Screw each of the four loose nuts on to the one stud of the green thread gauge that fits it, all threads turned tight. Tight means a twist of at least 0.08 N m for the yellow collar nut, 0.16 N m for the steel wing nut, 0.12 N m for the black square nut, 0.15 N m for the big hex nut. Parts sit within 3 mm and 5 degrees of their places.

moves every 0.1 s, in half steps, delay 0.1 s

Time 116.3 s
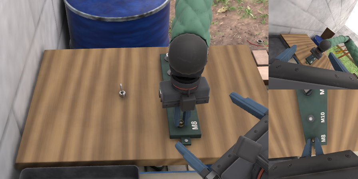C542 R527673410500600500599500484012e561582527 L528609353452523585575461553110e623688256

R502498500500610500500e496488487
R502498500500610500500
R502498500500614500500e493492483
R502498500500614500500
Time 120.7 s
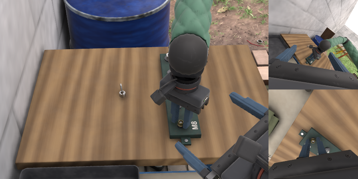C542 R527673410500600500416500555023e560589529 L528609353452523585575461553110e623688256

hold
R504496499500500500477
hold
hold
hold
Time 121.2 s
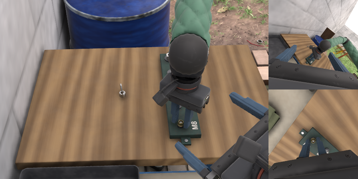C542 R527673410500600500416500554013e560589529 L528609353452523585575461553110e624688256

hold
hold
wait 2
R502496498500546500500e494498489
R502498498500590500500
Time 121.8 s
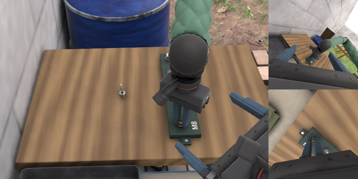C542 R527673410500600500423500564012e560589529 L528609353452523585575461553110e623688256

R502498498500608502500e494494491
R502498498500608502500
R502498500500606500500e494496489
R502496500500608500500
